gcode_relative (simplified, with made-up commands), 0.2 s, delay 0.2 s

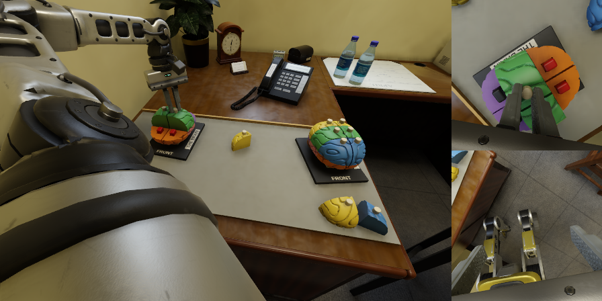R 299 -165 1103, 0 0 -100, 0 -100 0, 110. L 265 597 894, -1 -16 -99, -100 8 0, 14. Base. Head 54 45. Camera 87 66 1231, 41 58 -71, 81 -58 0

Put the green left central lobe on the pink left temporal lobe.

T2 G91 G1 X-0.1 Y0.1 Z-0.5 A0.0 B0.0 C0.0 S28.7
